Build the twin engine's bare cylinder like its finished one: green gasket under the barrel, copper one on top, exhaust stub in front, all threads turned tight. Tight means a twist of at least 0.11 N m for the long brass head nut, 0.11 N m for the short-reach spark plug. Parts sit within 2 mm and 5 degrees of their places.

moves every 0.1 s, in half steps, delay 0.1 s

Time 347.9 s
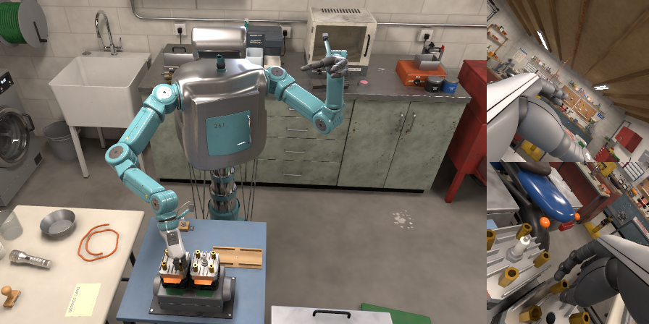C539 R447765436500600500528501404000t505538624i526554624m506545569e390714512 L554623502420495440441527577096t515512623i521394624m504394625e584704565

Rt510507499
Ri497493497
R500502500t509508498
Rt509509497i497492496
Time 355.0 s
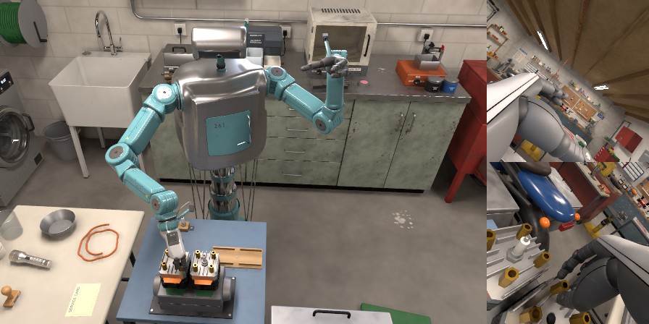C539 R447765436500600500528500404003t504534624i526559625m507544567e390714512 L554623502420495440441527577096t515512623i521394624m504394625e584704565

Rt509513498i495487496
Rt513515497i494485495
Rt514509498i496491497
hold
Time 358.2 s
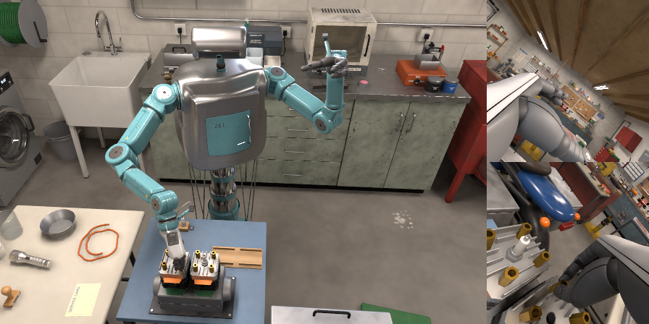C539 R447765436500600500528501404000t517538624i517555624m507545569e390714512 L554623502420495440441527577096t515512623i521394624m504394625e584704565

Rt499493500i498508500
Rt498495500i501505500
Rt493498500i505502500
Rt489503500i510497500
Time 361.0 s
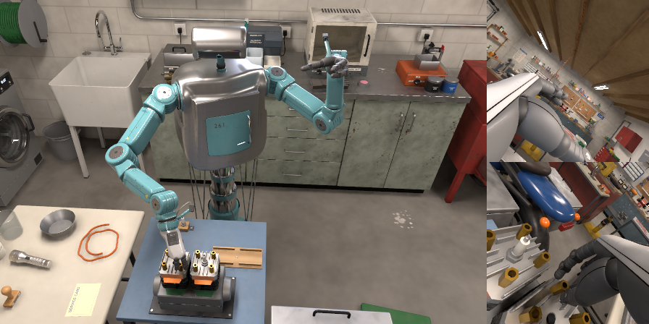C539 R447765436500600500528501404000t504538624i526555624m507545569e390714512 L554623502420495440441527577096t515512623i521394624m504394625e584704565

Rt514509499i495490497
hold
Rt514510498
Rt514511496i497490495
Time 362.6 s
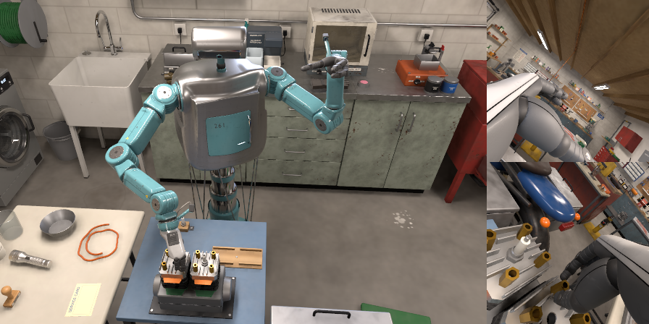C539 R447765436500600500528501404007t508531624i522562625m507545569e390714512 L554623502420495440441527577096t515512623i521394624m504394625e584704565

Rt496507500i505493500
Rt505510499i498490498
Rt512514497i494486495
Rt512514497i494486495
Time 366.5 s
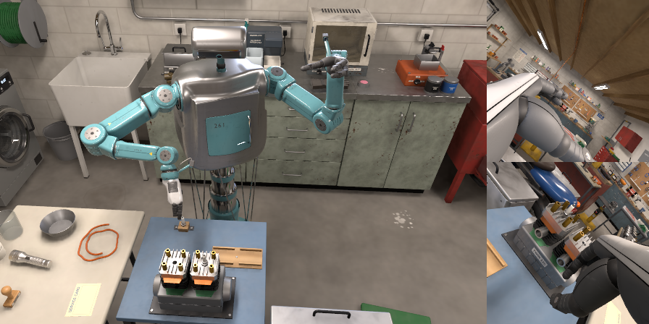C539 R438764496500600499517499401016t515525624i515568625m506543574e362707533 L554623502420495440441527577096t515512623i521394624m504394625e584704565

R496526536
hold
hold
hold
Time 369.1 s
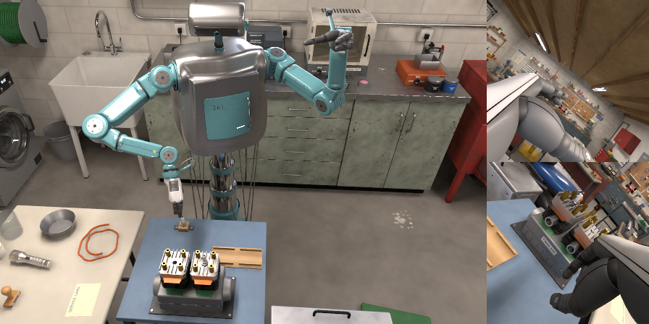C539 R438768501500600500516500401016t515525624i515568625m506543574e365697537 L554603502420495440441527577096t515512623i521394624m504394625e582684567

R490558565500504500500
R488572583500504500500
R488574585500504500500
R487572575500504500500
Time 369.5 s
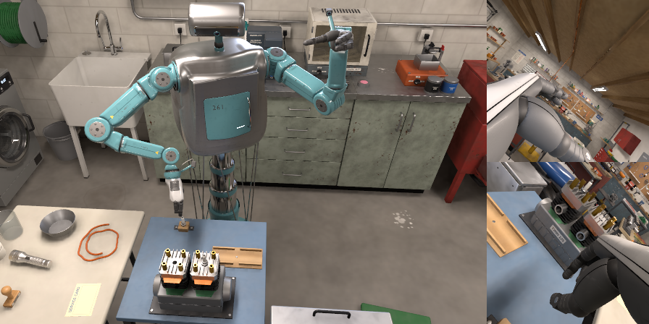C539 R436780514499600500513500401016t515525624i515568625m506543574e365705543 L554603502420495440441527577096t515512623i521394624m504394625e582684567

R490570563500504500500
R495560540
R499548516
R500528502e510508499
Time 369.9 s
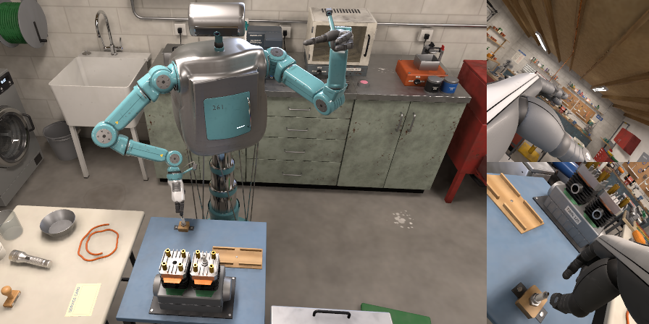C539 R434794525500600500511500401016t515525624i515568625m506543574e367712548 L554603502420495440441527577096t515512623i521394624m504394625e582684567

hold
hold
hold
hold
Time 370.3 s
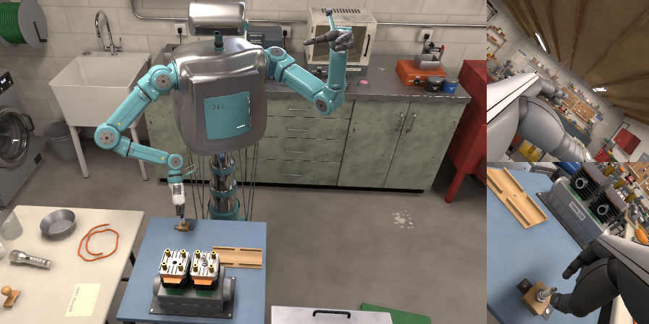C539 R434796525500600500511500401016t515525624i515568625m506543574e368712547 L554603502420495440441527577096t515512623i521394624m504394625e582684568

hold
R498498498
hold
R500500498
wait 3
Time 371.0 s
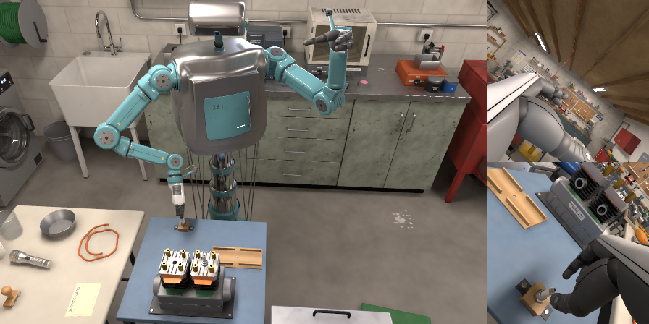C539 R434796525500600500511500401016t515525624i515568625m506543574e368712547 L554603502420495440441527577096t515512623i521394624m504394625e582684568

R500498500 L500502500
Re496504498 L500510500e500510498
Re492512495 L500522498e500522496
Re490516495 L500530498e500530494
Re490518493 L500532498e502532494
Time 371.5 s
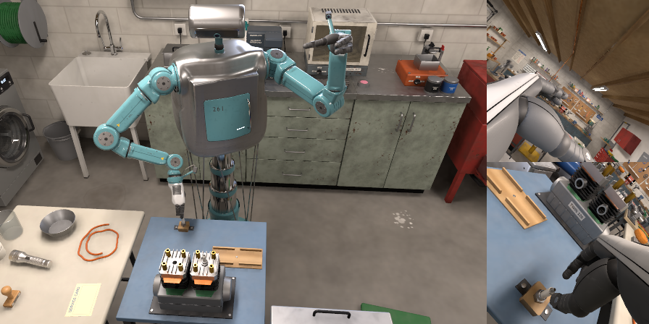C539 R434796525500600500511500401016t515525624i515568625m506543574e366714546 L554607502420495440441526577096t515512623i521394624m504394625e582688567

Re490516493 L500530500e502532496
Re492516495 L502526500e502528496
R500500500e494512498 L500518502e502518498
Re498506498
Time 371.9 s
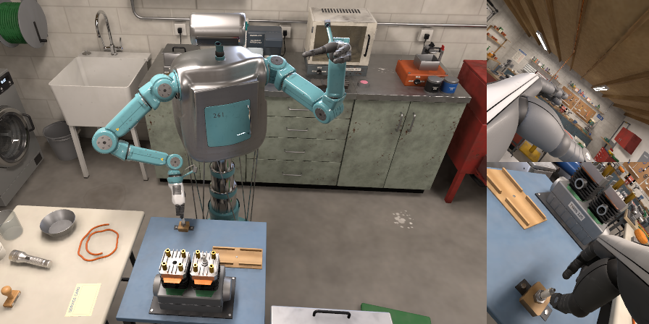C539 R434796525500600500511500401016t515525624i515568625m506543574e365717545 L554613502420495440441527576096t515512623i521394624m504394625e583694566

L500502502
hold
hold
hold
R500516500i500499500
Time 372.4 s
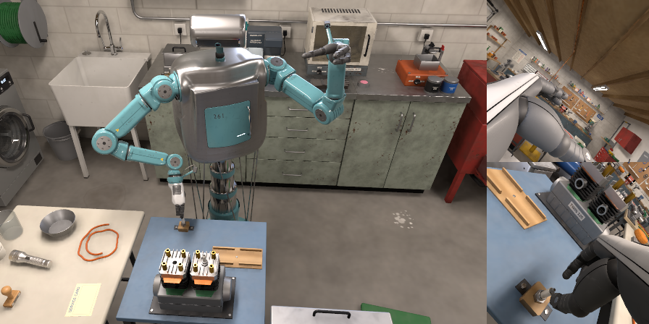C539 R434796525500600500511500401016t515525624i515568625m506543574e365717545 L554613502420495440441527576096t515512623i521394624m504394625e583694566

R500530502500502498500t500501500i500498500
R500534502t500506499i501494499m500500498
R500532500t500500501i500499500m500501500
R502528500t500505499i500495499m500500499
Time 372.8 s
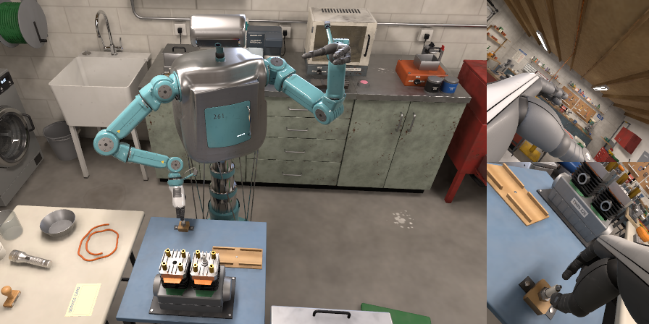C539 R434801525500600500510500401011t516528624i516564625m506543573e366720546 L554613502420495440441527577096t515512623i521394624m504394625e583694566

R500524500t499498501i499503501m500500501
R500514500
hold
Rt500499500i500501500
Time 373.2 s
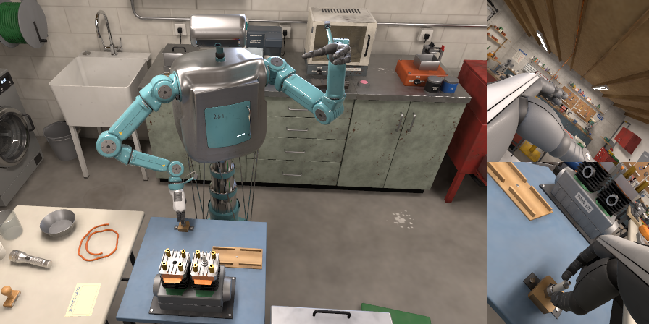C539 R434805525500600500510500401014t515526625i515567626m506544574e367722547 L554613502420495440441527577096t515512623i521394624m504394625e583694566

Rt500504500i500496500
Rt500506500i500494500
Rt500506500i500494500
Rt500505500i501494500
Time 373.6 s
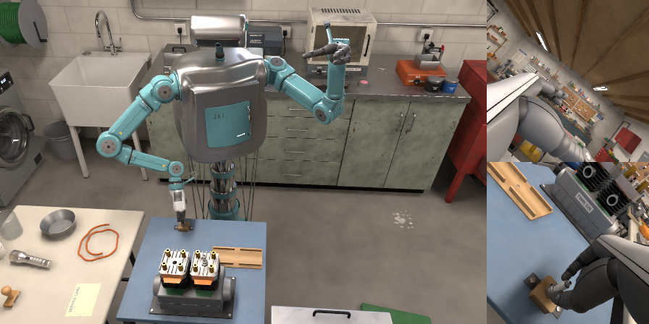C539 R434805525500600500510500401007t515531625i515562626m506544574e367722547 L554613502420495440441527577096t515512623i521394624m504394625e583694566

Rt500505500i501494500
Rt500505500i501494500
Rt500501499i500498499
Rt501506498i501493497m500500499
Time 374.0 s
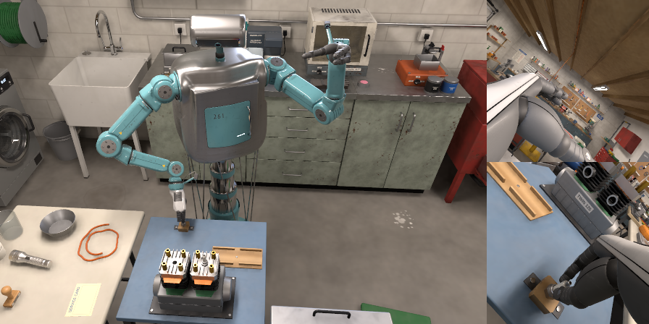C539 R434805525500600500510500401002t515534625i516558626m506544574e367722547 L554613502420495440441527577096t515512623i521394624m504394625e583694566

Rt501512496i502487495m500500497
Rt502517494i503484494
Rm500500497
Rm500500497
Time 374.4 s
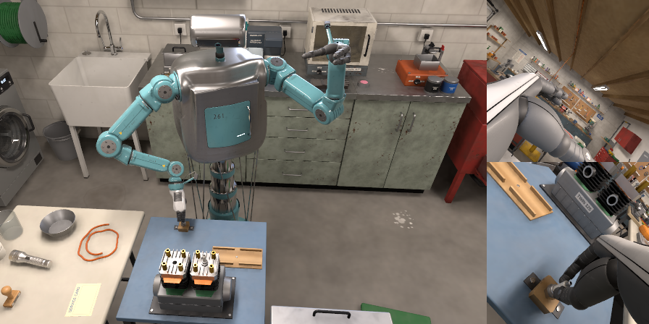C539 R434805525500600500510500401000t515536624i517556625m506544571e367722547 L554613502420495440441527577096t515512623i521394624m504394625e583694566

Rt501510497i501490496m500500497
Rt501506498i500493498m500500497
Rm500500497
Rm500500497
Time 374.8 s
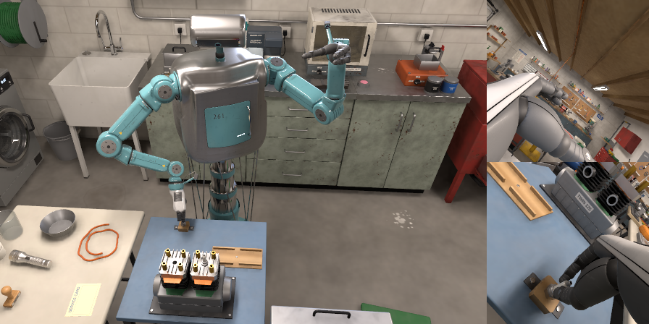C539 R434805525500600500510500401001t515535624i516557626m506544567e367722547 L554613502420495440441527577096t515512623i521394624m504394625e583694566

Rm500500497
R500500502
R500502502
hold
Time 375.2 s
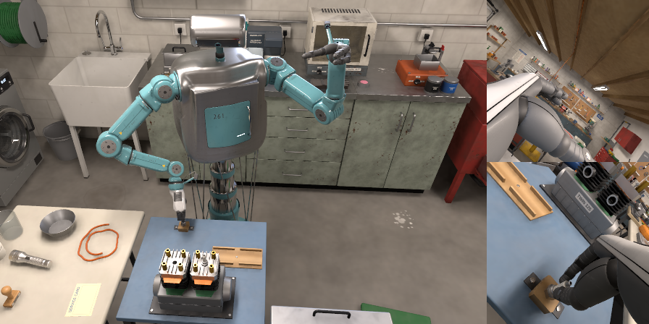C539 R434806525500600500510500401001t515535624i516557626m507544564e367722547 L554613502420495440441527577096t515512623i521394624m504394625e583694566

hold
R500484500
R500468498
R501452486500506500500
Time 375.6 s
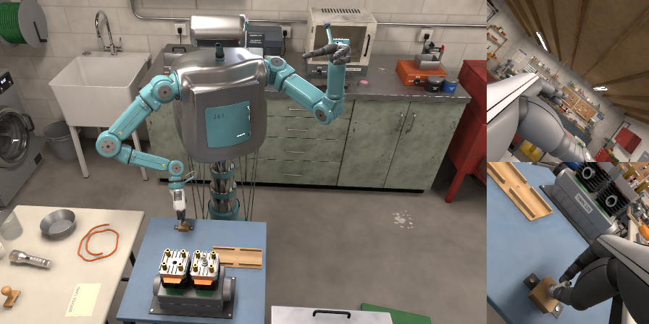C539 R434802525500600500510500401001t515535624i516557626m507544564e366720547 L554613502420495440441527577096t515512623i521394624m504394625e583694566

R502442470500514500500
R504438448500524500500t501509498i501492497m500501499
R507436432500532500500t501511497i501490496e514490467
R507438430500536500500t502512497i502489496m500501499
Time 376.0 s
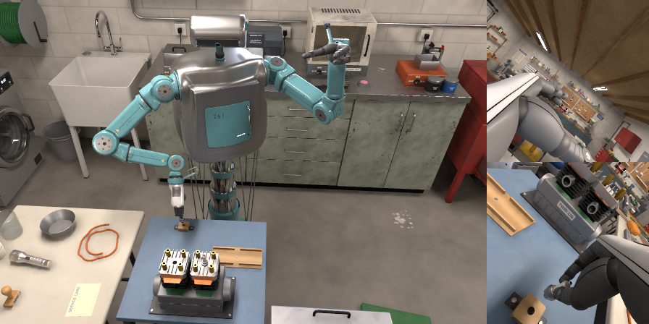C539 R435790516501600500494500400001t515535624i516557625m507545564e367717542 L554613502420495440441527576096t515512623i521394624m504394625e583694566

R507442432500536502500t501513495i502487495
R504448438500536502500t502515495i503486495
R504450440500538500500i503485494
R506454444500538500500
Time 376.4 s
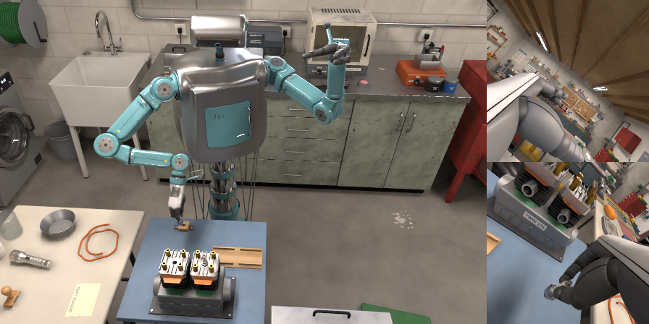C539 R436778502501600500468500405000t515536624i517557626m507545563e372718536 L554613502420495440441527576096t515512623i521394624m504394625e583694566

R506454444500536500500t501512496i501487495m500500499
R504454446500536502500t501508498i500492497 L500500500
R504456448500536502500t501506498i500493498
R506456448500536500500m500500501e542502467
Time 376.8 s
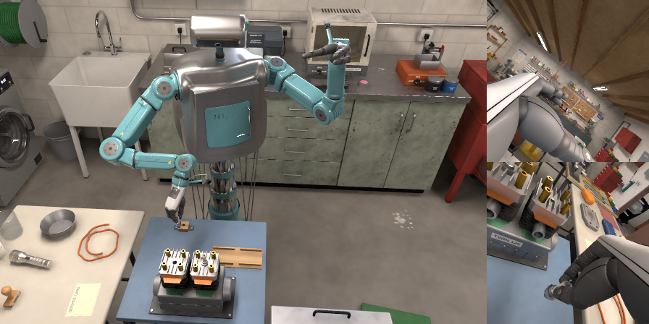C539 R437769491500600500444500417001t515535624i516557625m507545562e380720530 L554613502420495440441527576096t515512623i521394624m504394625e583694566

R506456446498536500500i501493498e543492461
R506456446498536500500e538458444
R506458446500536502500e535428434
R502456442500538502500t500508498i501492497e534420438
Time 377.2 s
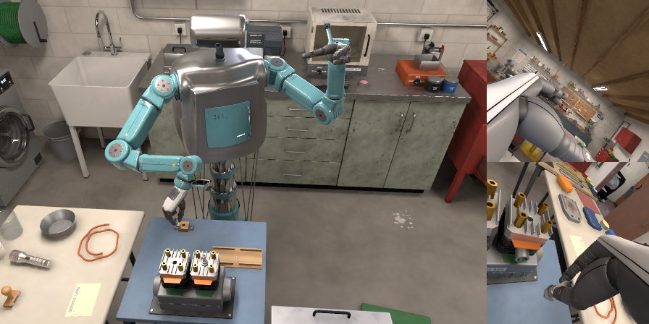C539 R438760479500600500424500435002t516535624i516557626m507545563e388712519 L554613502420495440441527576096t515512623i521394624m504394625e583694566

R504458440500538500500t501509498i502490497e538432448
R504462434500536500500t501511497i502489496e543446459
R507468428500536500500t501513496i502488495m500500499e552458465
R507476420500536500500t501514495i502486494e562458468
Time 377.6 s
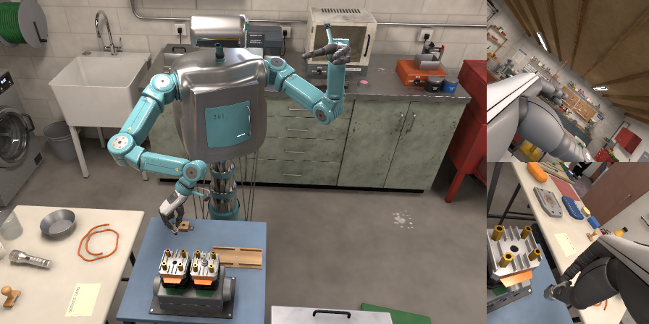C539 R439752466500600500409500458001t515535624i516556625m507545563e398700510 L554613502420495440441527576096t515512623i521394624m504394625e583694566

R508486414500536500500t501515494i502485494e574456469
R508494410498532500500e584466476
R506502414498528500500
R504516440498518500500t502515495
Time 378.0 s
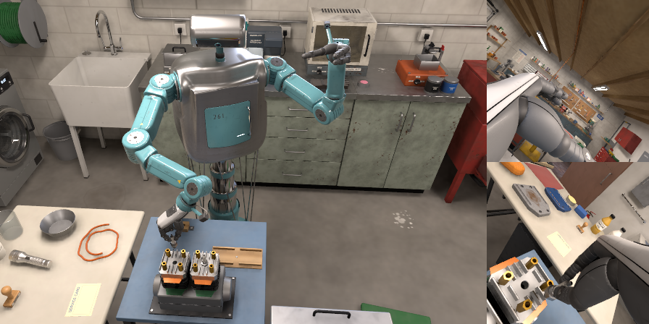C539 R440750447500600501402500481000t515536624i516556625m507545563e415693504 L554613502420495440441527576096t515512623i521394624m504394625e583694566

R500528472498510500500
R499526492
Rt501512496i502487495
Rt500508498i501492497
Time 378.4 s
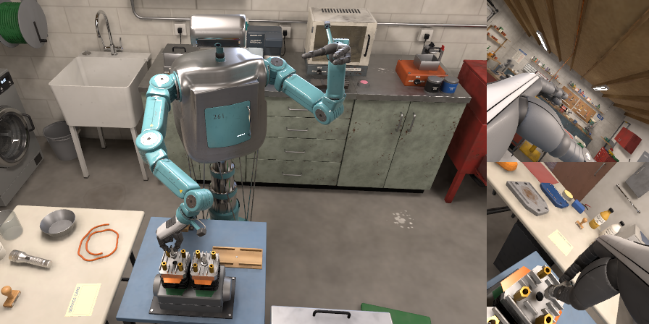C539 R440754444500600500401500486000t515536624i516556625m507545563e421695504 L554613502420495440441527577096t515512623i521394624m504394625e583694566

Rt500506498i501494498
hold
R500504498500500502500t501507498m500500501
R502508496500500506500
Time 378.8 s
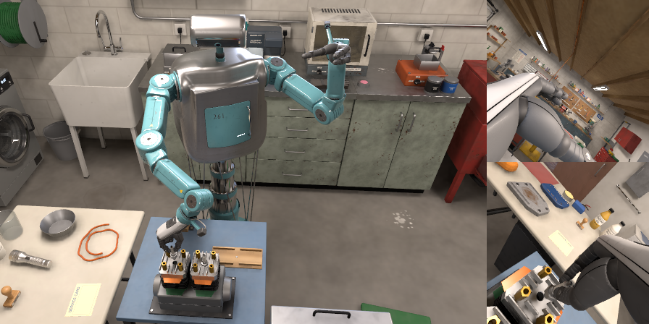C539 R440754444500600500401500486002t515535624i516557625m507545563e422695504 L554613502420495440441527577096t515512623i521394624m504394625e583694566

R502510494500500506500
R502512496
R500512500
R500512500
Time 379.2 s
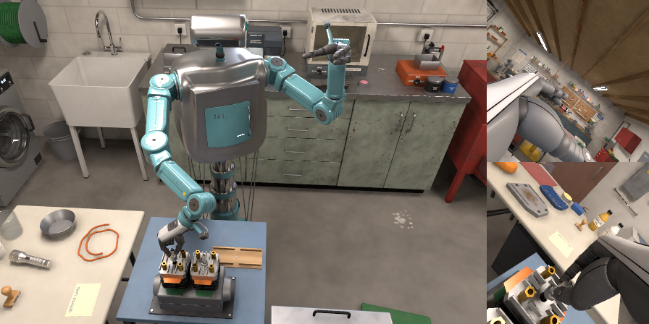C539 R441757443497600500401497486002t515535624i516557625m507545563e425696505 L554613502420495440441527577096t515512623i521394624m504394625e583694566

R500512500
R500512500
R500510500
R500510500
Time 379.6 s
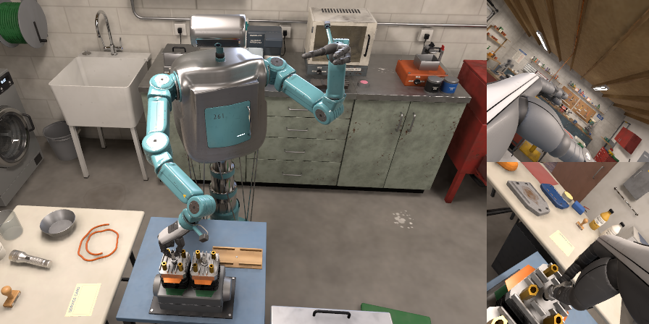C539 R440759443497600500401497486002t515535624i516557625m507545563e426697505 L554613502420495440441527577096t515512623i521394624m504394625e583694566

R500512500
R500512500
Rt500508498i501493498
R500498500t501510497i502491497
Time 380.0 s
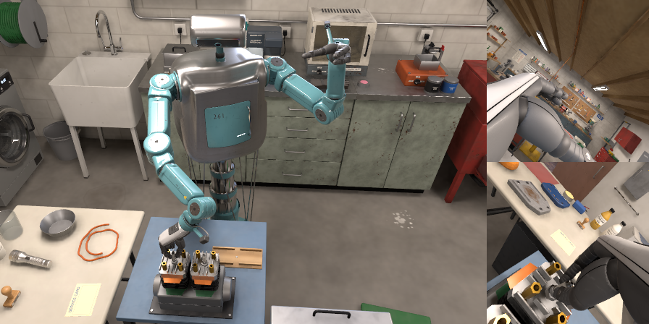C539 R441761443497600499401497486001t515535624i516556625m507545563e427698506 L555613502420495440441527576096t515512623i521394624m504394625e583694566

hold
R498500500i501491497m500500499
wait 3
R500500502t501506499i501495499
Rt500501500i500499500
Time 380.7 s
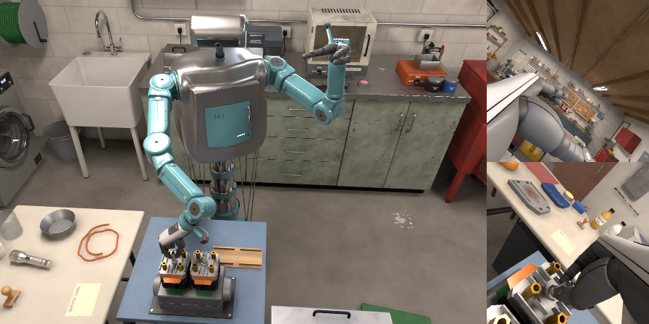C539 R441761443497600499401497486001t515535624i516556625m507545563e427698505 L554613502420495440441527577096t515512623i521394624m504394625e583694566

R500500504502500498500t500499500i500501500
R500500504502500496500t500499500i500501500
R500500502500500496500t500498499i500502499
Rt500498499i500502499
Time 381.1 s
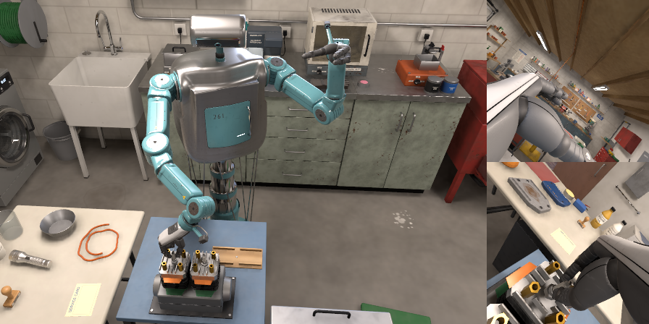C539 R441761443499600500401499486004t516533624i516558626m507545563e425698505 L554613502420495440441527577096t515512623i521394624m504394625e583694566

Rt500498500i500503500
Rt500499500
R500500500t500501501i500499501m499498512
Rt500504500i500496500
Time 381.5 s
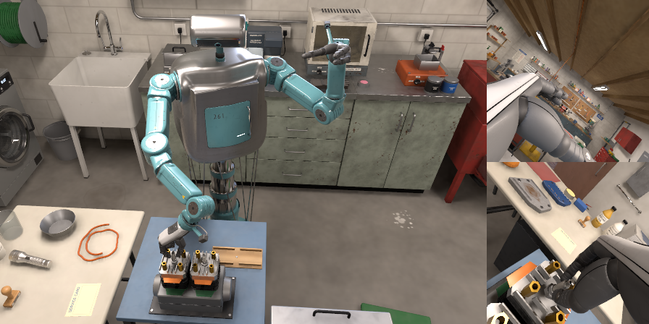C539 R441761443499600500401499486006t515531624i516561626m506544565e425698505 L554613502420495440441527577096t515512623i521394624m504394625e583694566

Rt500505500i500494500
Rt499505500i500494500
Rt500501500i500497499
Rt500505498i501493497m500500498
